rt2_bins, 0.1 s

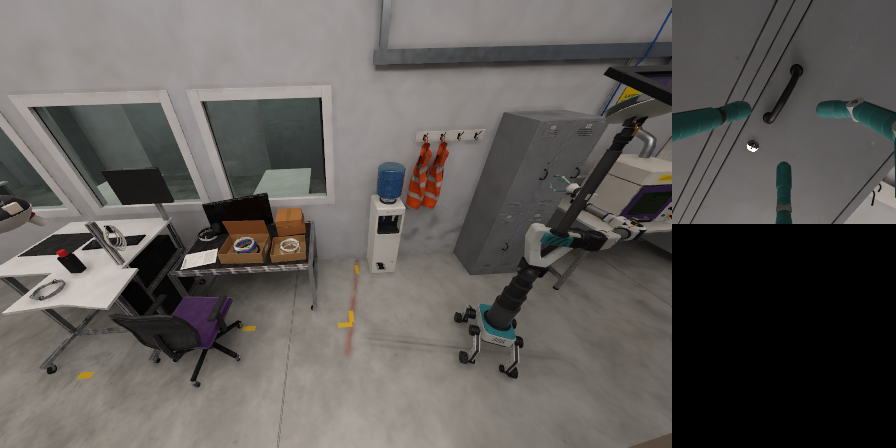R 861 -321 1339, 93 36 0, -36 93 0, 69, tips 0 -41 200, 35 20 200, -36 20 200. Base. Camera -1445 921 2180, 78 26 -57, 30 -95 -2

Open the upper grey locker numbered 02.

0 141 133 128 128 128 128 168 128 130 128 126 127 128 130 127 128 128 128 128
